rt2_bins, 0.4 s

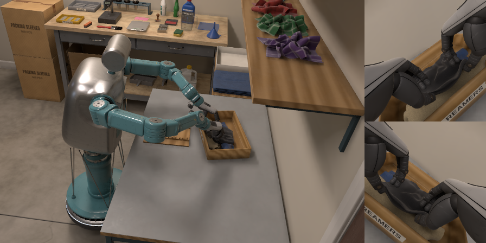R 674 -128 866, 9 23 -97, 97 19 14, 21, tips 15 29 124, 21 65 125, 4 65 125. L 664 -30 866, 12 -22 -97, -99 3 -14, 20, tips 15 -29 124, 21 -65 125, 4 -65 125. Base. Camera 404 -1485 1960, 6 80 -59, 100 -2 6

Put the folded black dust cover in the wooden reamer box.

0 123 128 134 127 141 129 202 128 128 128 128 127 128 128 128 128 123 127 134 126 141 128 200 128 128 128 128 128 128 128 128 128 128 128 128
